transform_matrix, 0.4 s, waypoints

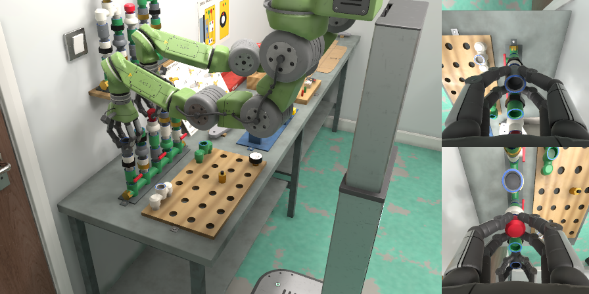R 601 1 236, 1 0 -100, -100 0 -1, 6, tips 20 -10 145, 18 12 146, -18 14 145, -18 -14 145. L 604 153 196, 3 -1 -100, 100 -3 3, 10, tips 19 11 145, 18 -15 145, -18 -13 145, -18 12 145. Base. Camera -179 1073 904, 37 -76 -53, -90 -44 0
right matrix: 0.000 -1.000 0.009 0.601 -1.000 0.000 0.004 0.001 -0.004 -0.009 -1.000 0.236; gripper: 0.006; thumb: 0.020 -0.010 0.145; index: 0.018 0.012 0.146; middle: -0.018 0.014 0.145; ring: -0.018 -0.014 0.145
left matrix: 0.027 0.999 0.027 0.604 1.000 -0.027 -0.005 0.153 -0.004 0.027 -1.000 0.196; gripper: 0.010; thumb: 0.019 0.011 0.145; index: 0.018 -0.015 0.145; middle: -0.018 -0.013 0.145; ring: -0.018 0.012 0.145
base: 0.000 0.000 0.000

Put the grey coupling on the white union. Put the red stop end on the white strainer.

right matrix: -0.001 -1.000 0.001 0.605 -1.000 0.001 0.001 0.001 -0.001 -0.001 -1.000 0.212; gripper: 0.000; thumb: 0.018 0.003 0.138; index: 0.018 -0.011 0.135; middle: -0.018 -0.008 0.135; ring: -0.018 0.010 0.134
left matrix: 0.025 1.000 0.011 0.604 1.000 -0.025 -0.006 0.153 -0.006 0.011 -1.000 0.196; gripper: 0.000; thumb: 0.018 -0.003 0.139; index: 0.020 0.008 0.134; middle: -0.016 0.009 0.135; ring: -0.016 -0.009 0.134
base: 0.000 0.000 -0.001
